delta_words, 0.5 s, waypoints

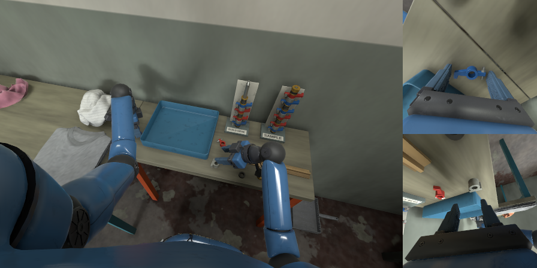R 84 679 370, -61 71 36, -50 0 -87, 49. L -311 741 553, 0 100 0, -32 0 95, 81. Base. Camera 757, 0 82 57, 100 0 0

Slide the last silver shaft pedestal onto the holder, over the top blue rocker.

R left 7 down 13 near 14 ccw 7 L up 4 B500500500
